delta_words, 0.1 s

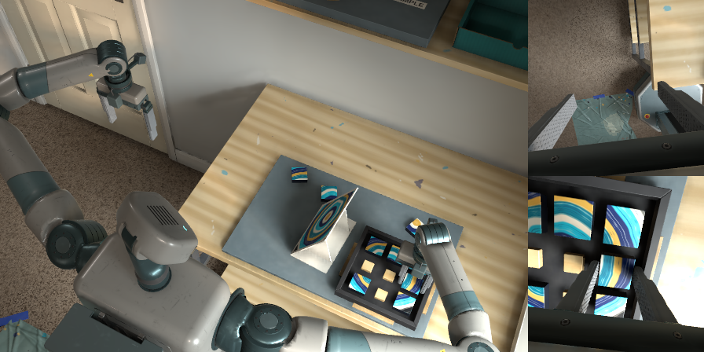R 397 1534 715, 0 100 0, 89 0 -46, 54. L -388 1277 1083, 0 100 0, 89 0 -46, 128. Base. Camera 1578, -1 82 58, 100 1 0

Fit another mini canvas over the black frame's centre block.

R up 17 L right 0 tipaway 0 B500500500
